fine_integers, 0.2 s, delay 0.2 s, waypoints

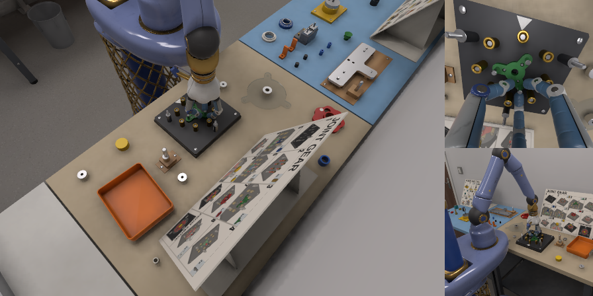R 379 -135 895, 0 -2 -100, 30 96 -2, 18, tips 0 -17 146, 15 9 146, -15 9 146. Base. Camera 715 -445 1517, -30 36 -88, 73 68 3
37886,-13482,89482,4704,31058,-262,1804,0,-1661,14645,1471,865,14646,-1498,882,14631,0,0,0

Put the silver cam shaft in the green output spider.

38001,-14237,91957,4703,31058,-262,2719,0,-2162,14645,1870,1064,14645,-1879,1081,14631,3,22,1
